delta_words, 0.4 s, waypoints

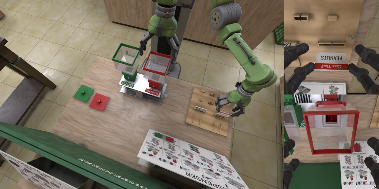R 50 425 366, -7 98 -21, 94 0 -34, 114, tips 19 -66 147, 18 65 147, -18 65 147, -18 -65 147. L 428 707 214, -9 96 -25, 94 -1 -35, 72, tips 19 44 146, 18 -44 146, -18 -36 148, -18 36 147. Base. Camera 1575, -3 91 40, 100 4 0

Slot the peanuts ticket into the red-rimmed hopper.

R left 10 up 2 near 2t500499500i500501500m500501500r500500500 L left 8 up 8 away 4 cw 1 tipright 1 open 1t500500500i500500500m500513498r500487498 B500500500
